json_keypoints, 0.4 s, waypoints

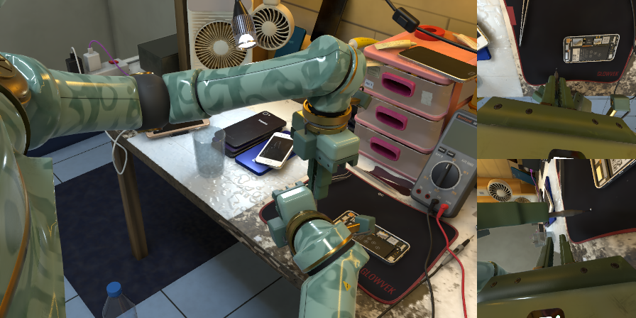R 488 314 55, 12 93 -34, 18 -36 -92, 13. L 542 294 84, 0 0 -100, 13 -99 0, 8. Camera 215 -235 568, 28 77 -57, 94 -34 0
{"right": {"points": [474.4, 201.7, 95.7, 485.4, 319.5, 69.7, 491.2, 307.6, 39.3]}, "left": {"points": [542.2, 294.0, 204.2, 544.1, 280.4, 84.2, 540.6, 307.9, 84.2]}}

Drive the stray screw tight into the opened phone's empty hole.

{"right": {"points": [473.9, 201.7, 95.7, 485.9, 319.6, 70.6, 491.6, 307.8, 40.1]}, "left": {"points": [540.9, 293.5, 204.6, 542.3, 283.6, 84.5, 539.7, 303.8, 84.6]}}
